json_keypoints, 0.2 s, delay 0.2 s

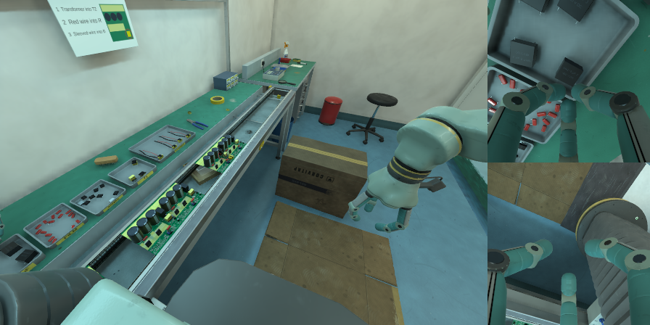R 420 -162 277, 1 0 -100, -99 12 -1, 41, tips 0 -28 146, 25 14 147, -25 14 146. L 31 804 153, 1 0 -100, -86 52 -1, 9, tips 0 12 147, 11 -6 147, -10 -6 147. Base. Head 22 42. Camera 58 34 675, 71 28 -65, 38 -93 1
{"right": {"points": [418.5, -162.3, 397.5, 449.8, -165.7, 277.8, 389.4, -158.6, 277.2], "thumb": [0.0, -28.4, 146.5], "index": [24.5, 14.1, 146.6], "middle": [-24.7, 14.4, 146.1]}, "left": {"points": [29.9, 803.9, 272.9, 18.4, 811.1, 152.8, 42.8, 796.3, 153.0], "thumb": [0.0, 12.2, 146.5], "index": [10.8, -6.2, 146.6], "middle": [-10.5, -6.4, 146.7]}, "base": [0.0, 0.0, 0.000], "head": [0.385, 0.734]}

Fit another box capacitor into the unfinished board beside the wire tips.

{"right": {"points": [418.6, -162.4, 397.4, 449.7, -165.6, 277.7, 389.5, -158.4, 277.2], "thumb": [0.0, -28.2, 146.4], "index": [24.9, 13.9, 146.5], "middle": [-24.9, 14.3, 146.1]}, "left": {"points": [31.7, 803.0, 259.6, 18.9, 811.0, 139.7, 43.3, 796.2, 139.5], "thumb": [0.0, 12.3, 146.6], "index": [10.5, -5.8, 147.1], "middle": [-10.3, -6.2, 147.1]}, "head": [0.384, 0.734]}
